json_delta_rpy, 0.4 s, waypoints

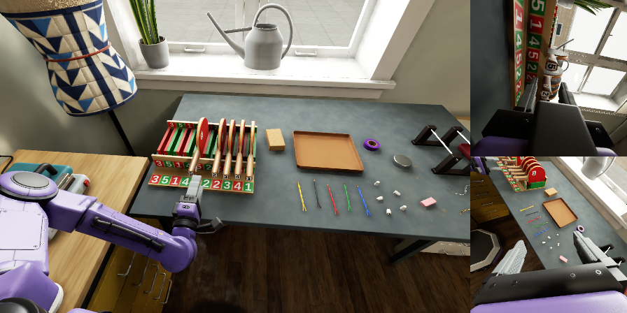R 445 -492 321, 53 60 -60, 85 -33 41, 94. L 487 209 87, 100 9 0, 0 0 100, 44. Camera 128 16 637, 67 13 -73, 20 -98 0

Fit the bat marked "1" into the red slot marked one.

{"right": {"position": {"x": 0.3, "y": -0.4, "z": -0.4}}, "left": {"position": {"x": 26.4, "y": -160.3, "z": -0.8}}}
